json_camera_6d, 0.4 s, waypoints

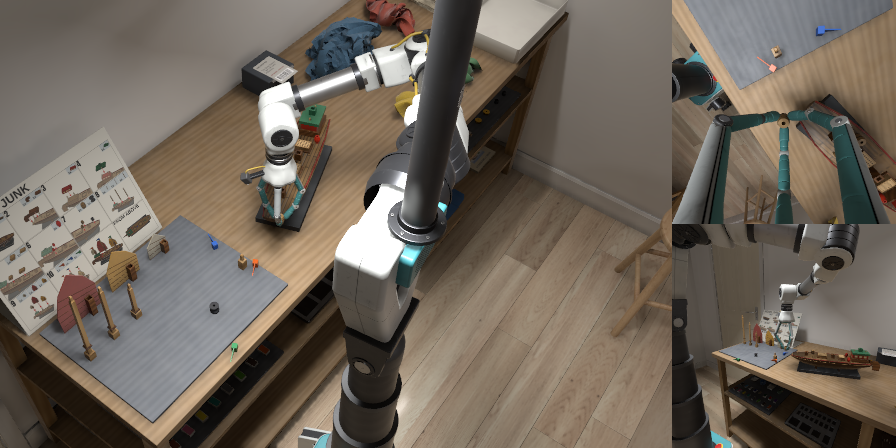R -136 -16 1848, -5 66 75, 5 -75 66, 15, tips 0 -14 199, 11 7 199, -12 8 199. Base. Camera 1524, 5 -65 -76
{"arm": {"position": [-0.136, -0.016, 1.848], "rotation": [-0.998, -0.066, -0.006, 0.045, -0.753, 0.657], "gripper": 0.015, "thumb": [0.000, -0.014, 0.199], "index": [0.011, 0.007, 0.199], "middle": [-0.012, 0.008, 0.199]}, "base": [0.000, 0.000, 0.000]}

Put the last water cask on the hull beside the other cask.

{"arm": {"position": [-0.103, -0.115, 1.920], "rotation": [-0.999, -0.039, -0.024, 0.014, -0.759, 0.651], "gripper": 0.000, "thumb": [0.000, -0.009, 0.197], "index": [0.006, 0.003, 0.197], "middle": [-0.006, 0.004, 0.197]}, "base": [0.000, 0.000, 0.000]}
